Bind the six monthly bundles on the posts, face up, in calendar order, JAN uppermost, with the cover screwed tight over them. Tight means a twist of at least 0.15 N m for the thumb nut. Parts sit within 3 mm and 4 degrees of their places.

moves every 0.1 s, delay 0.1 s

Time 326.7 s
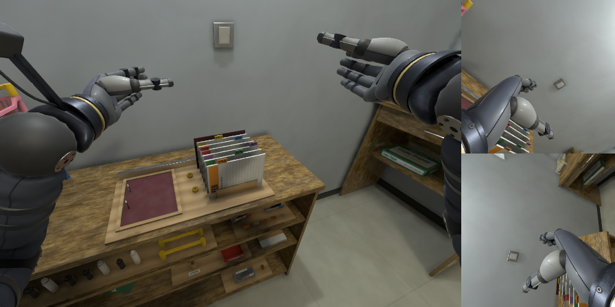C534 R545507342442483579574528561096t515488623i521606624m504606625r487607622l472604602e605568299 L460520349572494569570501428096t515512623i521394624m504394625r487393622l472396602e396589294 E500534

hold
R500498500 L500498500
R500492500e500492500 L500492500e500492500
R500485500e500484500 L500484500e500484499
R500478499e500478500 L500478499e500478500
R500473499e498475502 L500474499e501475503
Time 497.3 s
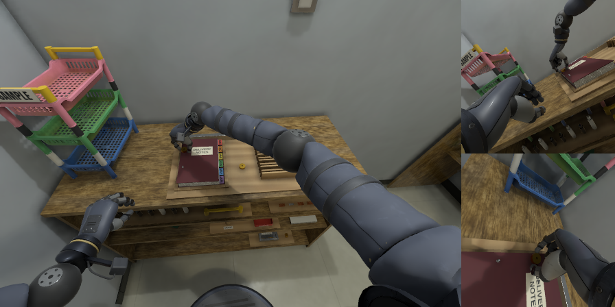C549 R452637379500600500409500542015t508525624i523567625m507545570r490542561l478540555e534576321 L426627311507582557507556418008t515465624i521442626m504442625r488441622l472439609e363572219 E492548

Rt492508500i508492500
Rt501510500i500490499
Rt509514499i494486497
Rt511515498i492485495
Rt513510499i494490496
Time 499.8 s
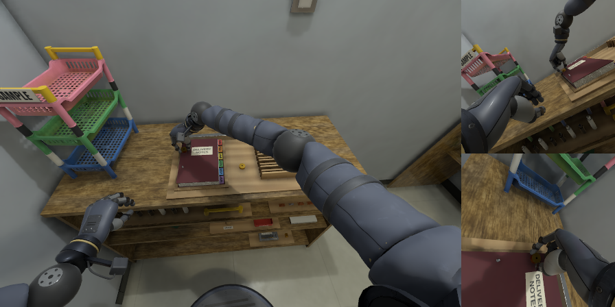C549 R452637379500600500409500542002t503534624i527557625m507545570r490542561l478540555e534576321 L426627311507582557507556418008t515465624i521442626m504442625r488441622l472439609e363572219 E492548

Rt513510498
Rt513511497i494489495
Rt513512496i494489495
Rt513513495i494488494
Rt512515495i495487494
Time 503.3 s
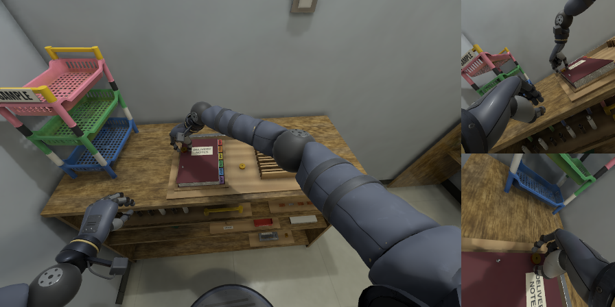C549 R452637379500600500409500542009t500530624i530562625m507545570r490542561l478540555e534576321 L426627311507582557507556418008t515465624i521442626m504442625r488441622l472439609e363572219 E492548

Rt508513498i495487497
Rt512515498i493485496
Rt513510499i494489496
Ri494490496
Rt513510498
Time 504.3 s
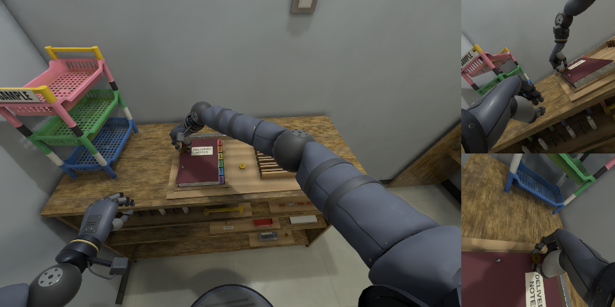C549 R452637379500600500409500542009t512529625i520562626m507545570r490542561l478540555e534576321 L426627311507582557507556418008t515465624i521442626m504442625r488441622l472439609e363572219 E492548

hold
Rt502499499i498501499
Rt500496500i499504500
Rt499496500i499505500
Rt496497500i504503500
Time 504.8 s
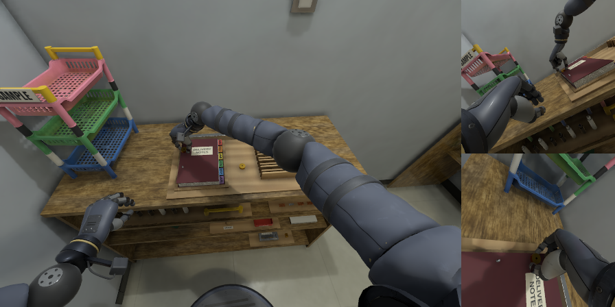C549 R452637379500600500409500542015t516526624i515566625m507545570r490542561l478540555e534576321 L426627311507582557507556418008t515465624i521442626m504442625r488441622l472439609e363572219 E492548

Rt490501500i510499500
Rt486505500i514495500
Rt487507500i512493500
Rt495509499i504492499
Rt505512499i497489497
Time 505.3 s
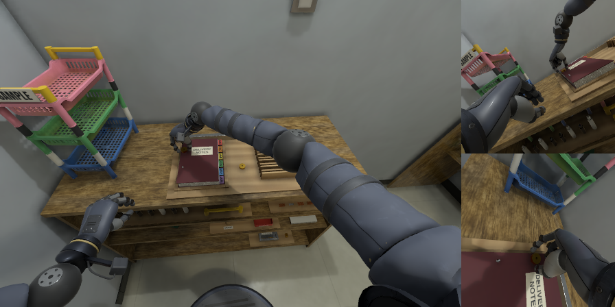C549 R452637379500600500409500542007t500531624i531560625m507545570r490542561l478540555e534576321 L426627311507582557507556418008t515465624i521442626m504442625r488441622l472439609e363572219 E492548

Rt511515498i492485496
Rt513510499i493489497
hold
Rt513510498i495490496
Rt512512497i495489495
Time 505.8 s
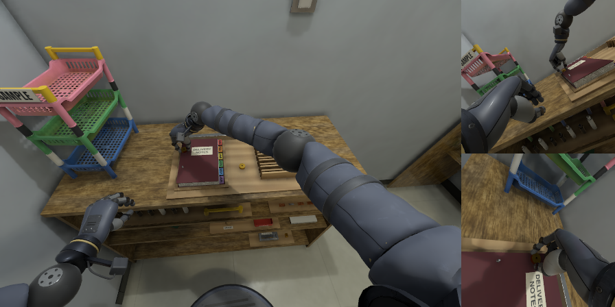C549 R452637379500600500409500542005t505531625i526558626m507545570r490542561l478540555e534576321 L426627311507582557507556418008t515465624i521442626m504442625r488441622l472439609e363572219 E492548

Rt512513496i495489495
Rt511514495i494489494
Rt511515494
Ri495487494
Rt508516494i497486495
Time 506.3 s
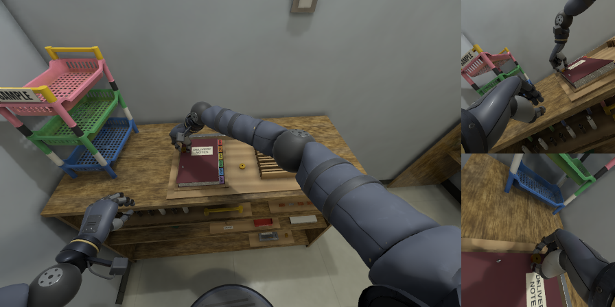C549 R452637379500600500409500542009t515529624i519562625m507545570r490542561l478540555e534576321 L426627311507582557507556418008t515465624i521442626m504442625r488441622l472439609e363572219 E492548

Rt501500499i496501500
Rt499497500i499504500
Rt498495500i500505500
Rt496497500i502504500
Rt491499500i507501500
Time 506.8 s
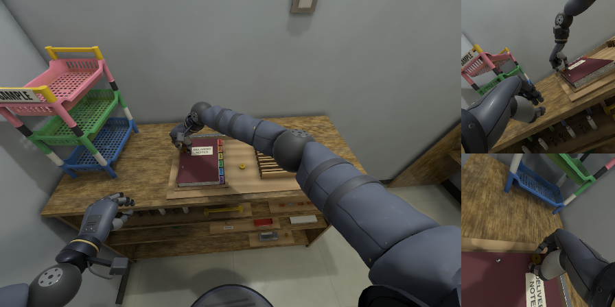C549 R452637379500600500409500542016t516525624i516567625m507545570r490542561l478540555e534576321 L426627311507582557507556418008t515465624i521442626m504442625r488441622l472439609e363572219 E492548

Rt486503500i512497500
Rt486507500i513493500
Rt492508500i508492500
Rt501511499i500490498
Rt509514498i494486496
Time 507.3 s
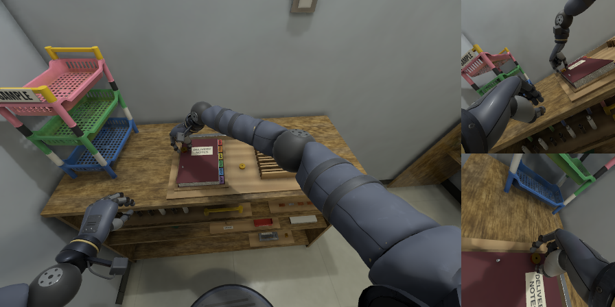C549 R452637379500600500409500542002t501534624i529557625m507545570r490542561l478540555e534576321 L426627311507582557507556418008t515465624i521442626m504442625r488441622l472439609e363572219 E492548

Rt511514497i492486495
Rt513509499i494489497
Ri494490496
Rt513510498i494490496
Rt512511497i493489495
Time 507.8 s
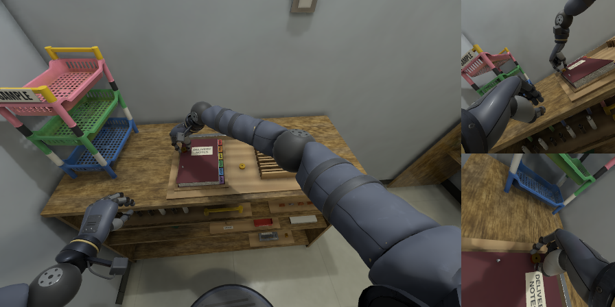C549 R452637379500600500409500542005t505532625i526558625m507545570r490542561l478540555e534576321 L426627311507582557507556418008t515465624i521442626m504442625r488441622l472439609e363572219 E492548

Rt513513496
Rt512514495i494488494
Rt511516494
Rt509516494i496486494
Ri499485495
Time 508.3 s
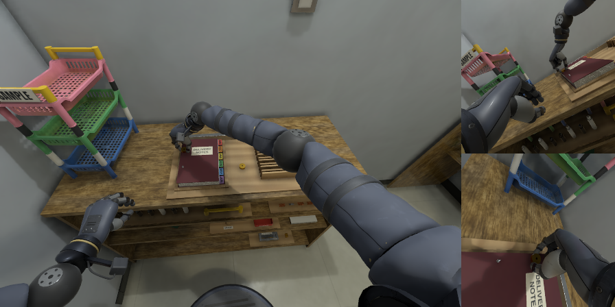C549 R452637379500600500409500542010t516529624i517562625m507545570r490542561l478540555e534576321 L426627311507582557507556418008t515465624i521442626m504442625r488441622l472439609e363572219 E492548

Rt500499500i498502500
Rt498495500i500505500
Rt497495500i501505500
Rt493497500i505502500
Rt488502500i510498500
